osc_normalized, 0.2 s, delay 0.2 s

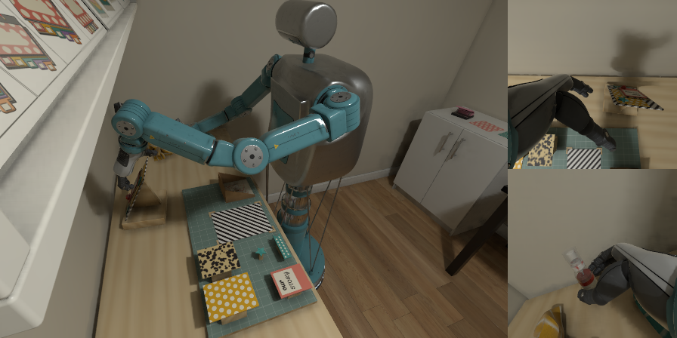R 568 -578 857, 85 -31 -43, -34 -94 0, 44, tips 15 18 124, 21 76 125, 4 78 125. L 625 141 1106, -27 -63 -73, -72 -37 59, 96, tips 15 12 123, 23 -106 124, 6 -106 125. Base. Camera 491 807 1550, -25 -77 -59, -96 29 3

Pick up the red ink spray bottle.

[0.000, 0.000, 0.000, 0.000, 0.000, 0.000, 0.23, 0.000, 0.010, 0.001, 0.000, -0.010, 0.000, 0.000, -0.012, 0.000, 0.000, 0.000, 0.000, 0.000, 0.000, 0.000, -1.00, 0.000, 0.000, 0.000, 0.000, 0.000, 0.000, 0.000, 0.000, 0.000, 0.000, 0.000, 0.000]
